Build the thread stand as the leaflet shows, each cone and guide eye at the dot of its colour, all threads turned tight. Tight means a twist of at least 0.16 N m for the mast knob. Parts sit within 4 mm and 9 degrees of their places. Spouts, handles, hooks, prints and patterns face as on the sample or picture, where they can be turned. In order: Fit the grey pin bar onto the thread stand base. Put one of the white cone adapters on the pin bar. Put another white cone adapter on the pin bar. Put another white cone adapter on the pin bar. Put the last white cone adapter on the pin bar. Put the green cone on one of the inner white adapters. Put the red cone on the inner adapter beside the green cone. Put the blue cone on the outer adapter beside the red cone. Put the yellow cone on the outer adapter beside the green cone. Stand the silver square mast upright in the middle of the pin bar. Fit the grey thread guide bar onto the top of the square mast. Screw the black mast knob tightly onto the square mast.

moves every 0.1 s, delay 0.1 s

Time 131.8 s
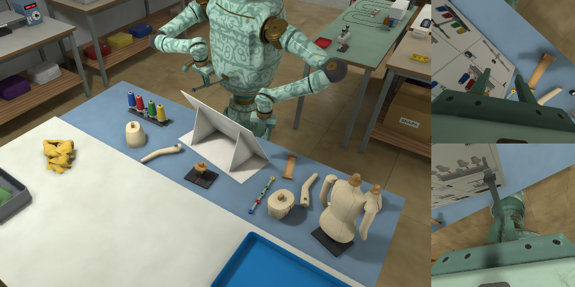C541 R489722613516598513435500576008e430681654 L553753549501600501597500475054e613660537

B500476489
B500486494
hold
hold
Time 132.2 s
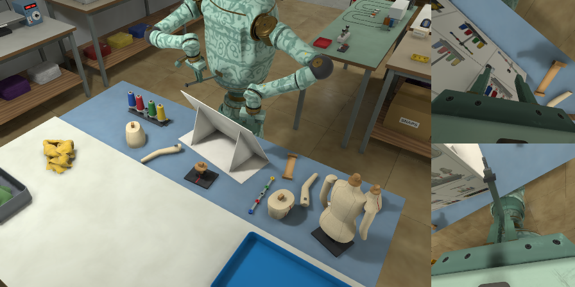C541 R484722619516598513437500578008e425681661 L546753554501600501596500473054e606660541

hold
hold
hold
hold
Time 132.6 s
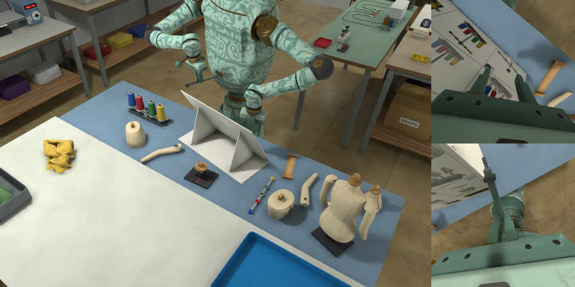C541 R484722619516598513437500578008e425681661 L546753553500600501596500473054e606660541

L500500500
hold
hold
R498500501499500501500
R489502501496499504500
